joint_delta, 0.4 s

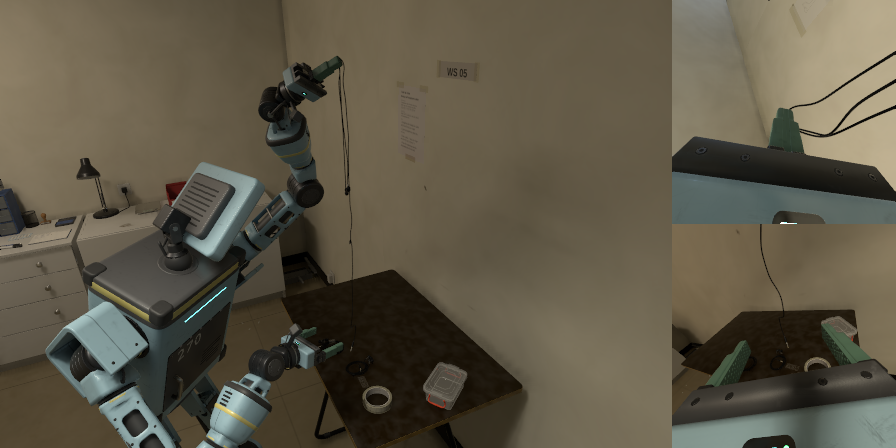R joints 61 14 -61 118 -149 41 15, 416 153 299, 36 91 -20, 93 -37 1, 100. L joints 150 29 -44 79 -150 71 -118, 457 262 1038, 89 3 45, 20 88 -44, 0. Torso joints 452. Camera 886 -737 1084, -38 84 -39, 92 39 -7

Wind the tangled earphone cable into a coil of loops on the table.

L500500500500500500500501
